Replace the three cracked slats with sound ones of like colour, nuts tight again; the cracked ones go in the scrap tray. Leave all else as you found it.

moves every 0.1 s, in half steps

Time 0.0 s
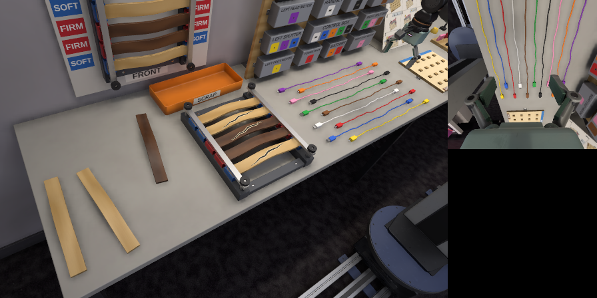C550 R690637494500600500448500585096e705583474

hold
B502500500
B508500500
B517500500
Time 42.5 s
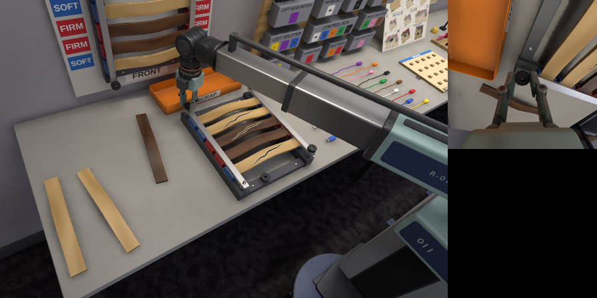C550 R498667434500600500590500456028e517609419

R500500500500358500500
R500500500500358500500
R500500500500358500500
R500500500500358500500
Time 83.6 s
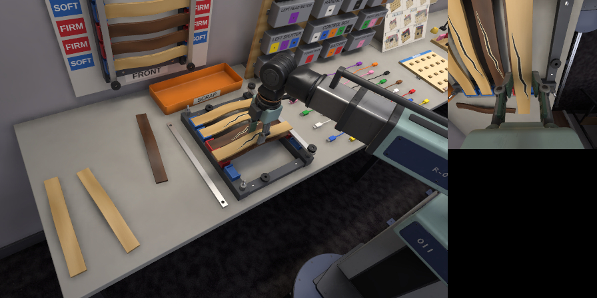C550 R549656400500600501555501416035e569599384

R434500626504498504500
R432500628
R432500628504498504500
R432500628
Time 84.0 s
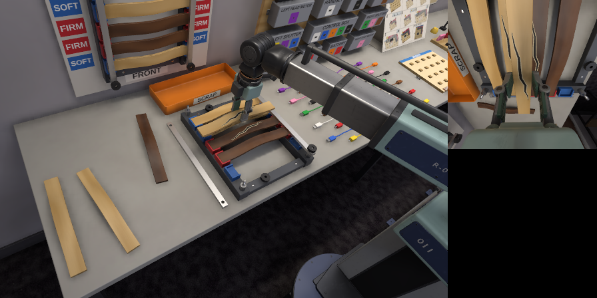C550 R537656422498600502555503417035e557599405

R432500628504498502500
R432498628504498502500
R430500629504498502500
R432500630504498504500
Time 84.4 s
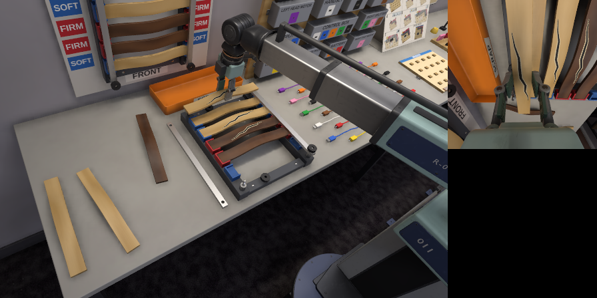C550 R525656445497600504556505418035e545599426

R433502624
R438504616504498502500
R448516596502498502500
R460536575502498502500
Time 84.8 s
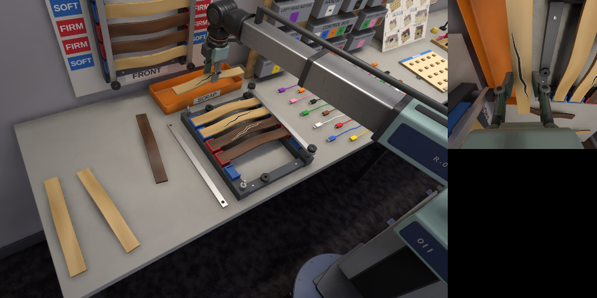C550 R514657466496600506557507418035e533600445

R473550549
R485550528
R491536513
R496518504
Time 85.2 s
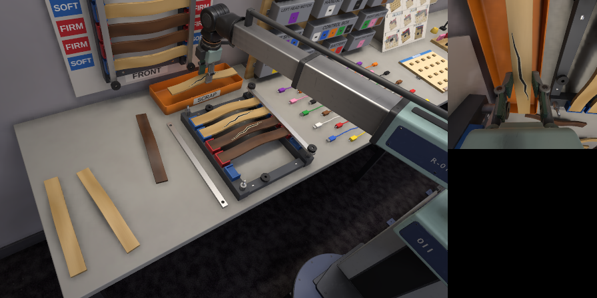C550 R510666473495600506558508419035e530607451

R500506500
hold
hold
hold
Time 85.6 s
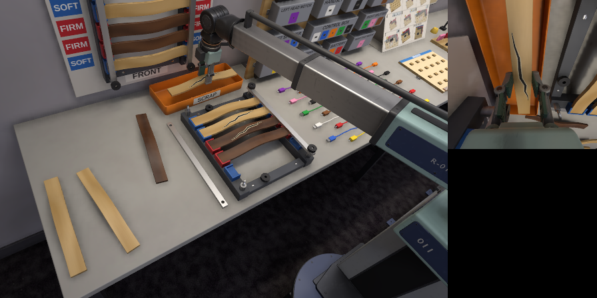C550 R510666473495600506558508419035e530608451

R498510502
R496522504500498500500
R497538506
R497548506
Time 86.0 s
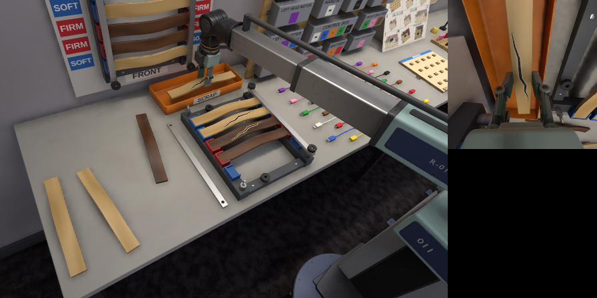C550 R510671474495600506558508419035e529611452

R498548504
R498542502
R500532500
R500520500
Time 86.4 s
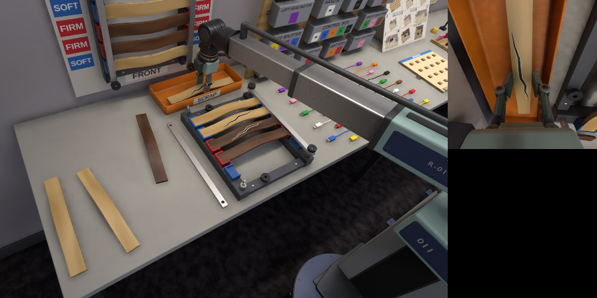C550 R509678474495600506558508419035e529618453

R500510500
R500504500
hold
hold
R500500500500500500510
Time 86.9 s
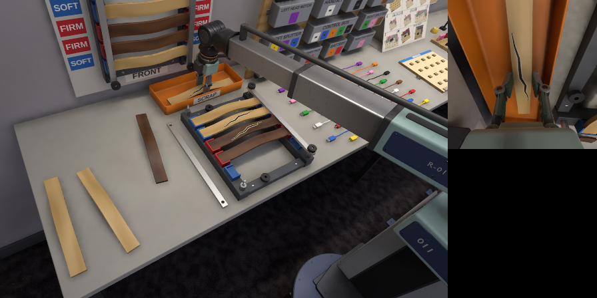C550 R509679474495600506558508419035e529619453

R500500500500500500507
hold
hold
R500494500
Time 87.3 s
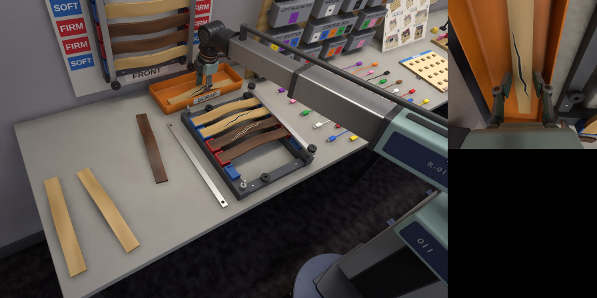C550 R509679474495600506558508419043e529619453

R500480500
R502462498
R502446496
R508438485498500498500
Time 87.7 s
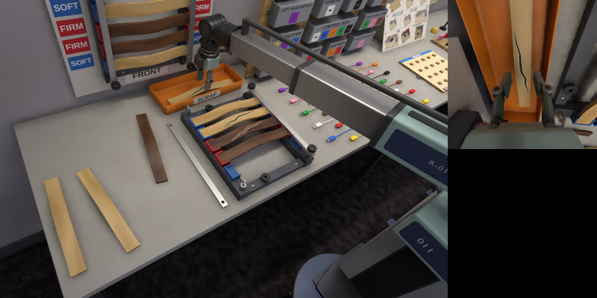C550 R510672474495600506558508419043e529614452

R521438470493500495500
R525440451491496493500
R521446437491492493500
R504460423493486495500
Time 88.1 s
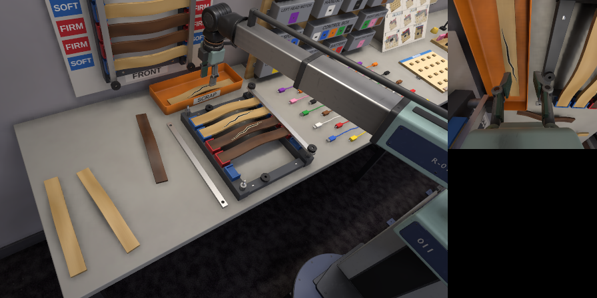C550 R513662465499600502561502421042e531605448

R480476414496476496500
R459490402498466498500
R443498390498456498500
R434500381498452500500
